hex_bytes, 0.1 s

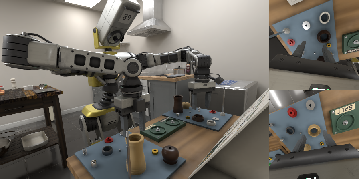R -12 223 438, 1 100 -1, 80 0 60, 58. L 307 221 651, 0 100 0, -98 0 -21, 58. Base. Camera 284, -1 19 98, 100 5 0

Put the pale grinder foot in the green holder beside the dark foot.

80080080080080080078587287480680080080079D800800800
